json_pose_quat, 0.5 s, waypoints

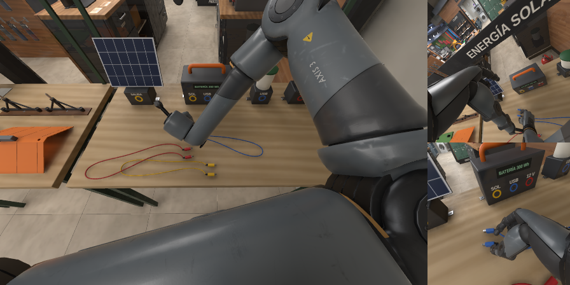R 556 50 42, 39 53 -75, 58 -78 -25, 11, tips 17 27 124, 25 66 125, 6 44 75, -13 40 67. L 504 -39 477, 0 0 -100, -100 0 0, 71, tips 17 13 122, 29 -105 124, 6 -44 75, -13 -40 67. Base. Head -14 58. Camera 116 -17 547, 51 -13 -85, -24 -97 0
{"right": {"position": [0.556, 0.050, 0.042], "rotation": [0.218, -0.901, -0.253, -0.277], "gripper": 0.011, "thumb": [0.017, 0.027, 0.124], "index": [0.025, 0.066, 0.125], "middle": [0.006, 0.044, 0.075], "ring": [-0.013, 0.040, 0.067]}, "left": {"position": [0.504, -0.039, 0.477], "rotation": [0.000, -0.707, 0.707, 0.000], "gripper": 0.071, "thumb": [0.017, 0.013, 0.122], "index": [0.029, -0.105, 0.124], "middle": [0.006, -0.044, 0.075], "ring": [-0.013, -0.040, 0.067]}, "base": [0.000, 0.000, 0.000], "head": [-0.245, 1.018]}

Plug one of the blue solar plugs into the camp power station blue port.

{"right": {"position": [0.565, 0.061, 0.016], "rotation": [0.222, -0.897, -0.268, -0.272], "gripper": 0.012, "middle": [0.006, 0.044, 0.076]}, "left": {"gripper": 0.070, "index": [0.029, -0.105, 0.123], "ring": [-0.013, -0.039, 0.067]}}
